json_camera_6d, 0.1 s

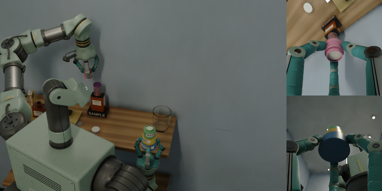R 22 186 1432, 3 -80 -60, -91 23 -35, 52, tips 0 -34 146, 30 16 146, -30 17 146. L -242 -106 1642, 3 72 70, -93 -23 28, 33, tips 0 25 146, 22 -13 146, -20 -12 147. Base. Camera 1165, 3 -80 -60
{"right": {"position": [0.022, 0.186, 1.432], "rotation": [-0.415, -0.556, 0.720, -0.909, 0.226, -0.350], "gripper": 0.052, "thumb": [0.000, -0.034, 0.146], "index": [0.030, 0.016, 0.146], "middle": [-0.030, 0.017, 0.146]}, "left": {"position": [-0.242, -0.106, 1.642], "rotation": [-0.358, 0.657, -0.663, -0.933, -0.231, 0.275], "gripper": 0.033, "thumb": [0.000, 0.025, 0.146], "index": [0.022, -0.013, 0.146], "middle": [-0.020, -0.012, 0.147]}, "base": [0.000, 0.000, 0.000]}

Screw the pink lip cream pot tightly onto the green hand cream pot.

{"right": {"position": [0.022, 0.186, 1.432], "rotation": [-0.415, -0.556, 0.720, -0.909, 0.226, -0.350], "gripper": 0.037, "thumb": [-0.001, -0.012, 0.138], "index": [0.009, 0.003, 0.137], "middle": [-0.005, 0.000, 0.135]}, "left": {"position": [-0.200, -0.113, 1.571], "rotation": [-0.366, 0.649, -0.667, -0.930, -0.239, 0.277], "gripper": 0.018, "thumb": [0.000, 0.018, 0.144], "index": [0.015, -0.009, 0.144], "middle": [-0.012, -0.007, 0.143]}, "base": [0.000, 0.000, 0.000]}
